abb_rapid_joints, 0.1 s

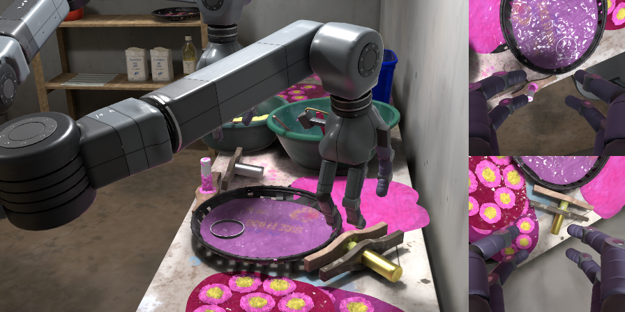R joints 94 -2 -80 50 90 -86 -12, 780 137 932, 10 23 -97, 42 87 25, 75, tips 22 -52 176, 22 42 176, -22 42 176, -22 -42 176. L joints -6 116 9 104 -65 87 -102, 510 393 966, -1 1 -100, -47 -88 0, 73, tips 22 52 176, 22 -40 169, -22 -40 169, -22 40 169. Torso joints 481. Camera 749 -736 1380, -18 90 -39, 98 18 -4
T_ROB_R: MoveAbsJ [93.8,-1.9,-79.7,50.2,89.9,-86.5,-11.9], vmax, fine, tool0;
T_ROB_R: g_MoveTo 75.2;
T_ROB_R: Set_thumb [22.1,-52.4,176.0];
T_ROB_R: Set_index [22.1,42.0,176.1];
T_ROB_R: Set_middle [-22.1,42.0,176.1];
T_ROB_R: Set_ring [-22.1,-42.0,176.1];
T_ROB_L: MoveAbsJ [-6.2,115.7,9.4,103.9,-64.9,87.1,-101.5], vmax, fine, tool0;
T_ROB_L: g_MoveTo 73.4;
T_ROB_L: Set_thumb [22.1,52.4,175.7];
T_ROB_L: Set_index [22.1,-40.1,168.8];
T_ROB_L: Set_middle [-22.1,-40.1,168.8];
T_ROB_L: Set_ring [-22.1,40.4,169.0];
Set_torso [481.1];

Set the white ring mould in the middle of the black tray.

T_ROB_R: MoveAbsJ [92.9,-2.4,-79.4,49.5,88.7,-83.1,-6.8], vmax, fine, tool0;
T_ROB_R: g_MoveTo 55.9;
T_ROB_R: Set_thumb [22.1,-40.4,176.0];
T_ROB_R: Set_index [22.1,31.0,176.1];
T_ROB_R: Set_middle [-22.1,31.0,176.1];
T_ROB_R: Set_ring [-22.1,-31.0,176.1];
T_ROB_L: MoveAbsJ [-14.0,117.8,12.9,105.4,-64.4,80.4,-103.3], vmax, fine, tool0;
T_ROB_L: g_MoveTo 54.5;
T_ROB_L: Set_thumb [22.1,40.4,167.7];
T_ROB_L: Set_index [22.1,-29.1,155.8];
T_ROB_L: Set_middle [-22.1,-29.1,155.8];
T_ROB_L: Set_ring [-22.1,29.4,156.0];
